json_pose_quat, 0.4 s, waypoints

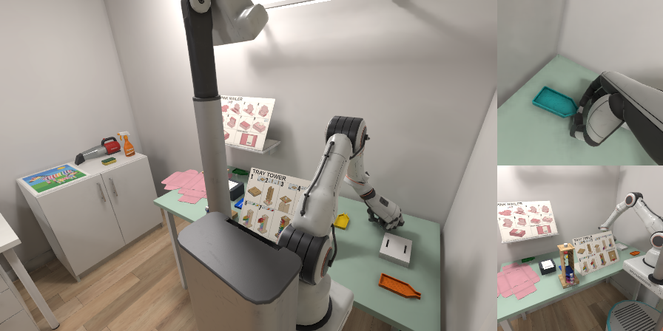R 714 -64 808, 20 1 -98, 7 -100 0, 10, tips 25 44 154, 25 89 156, 9 62 97, -14 59 84, -31 58 76. Base. Camera -343 -207 1561, 66 62 -42, 66 -75 -5
{"arm": {"position": [0.714, -0.064, 0.808], "rotation": [0.003, -0.994, -0.036, -0.103], "gripper": 0.010, "thumb": [0.025, 0.044, 0.154], "index": [0.025, 0.089, 0.156], "middle": [0.009, 0.062, 0.097], "ring": [-0.014, 0.059, 0.084], "little": [-0.031, 0.058, 0.076]}, "base": [0.000, 0.000, 0.000]}

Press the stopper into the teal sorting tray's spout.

{"arm": {"position": [0.712, -0.064, 0.827], "rotation": [-0.001, -0.999, -0.049, -0.019], "gripper": 0.003, "thumb": [0.024, 0.049, 0.155], "index": [0.026, 0.084, 0.156], "middle": [0.009, 0.062, 0.106], "ring": [-0.014, 0.058, 0.094], "little": [-0.030, 0.055, 0.085]}}
